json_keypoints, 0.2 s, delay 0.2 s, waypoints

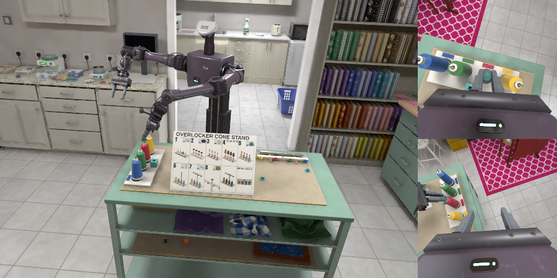R 607 -290 1159, 55 15 -82, 26 -97 0, 61. L 663 -33 986, 32 -39 -87, -77 -64 0, 17. Base. Camera 1781 1126 1808, -75 -48 -46, -55 83 4
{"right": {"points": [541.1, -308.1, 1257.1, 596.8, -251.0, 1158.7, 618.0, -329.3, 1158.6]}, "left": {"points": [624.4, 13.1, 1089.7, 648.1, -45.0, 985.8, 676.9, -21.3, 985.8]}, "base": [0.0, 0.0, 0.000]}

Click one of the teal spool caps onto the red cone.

{"right": {"points": [541.4, -307.9, 1256.9, 597.1, -250.9, 1158.4, 618.2, -329.3, 1158.5]}, "left": {"points": [624.4, 13.1, 1079.8, 651.1, -42.6, 975.8, 673.9, -23.7, 975.8]}, "base": [0.0, 0.0, -0.001]}
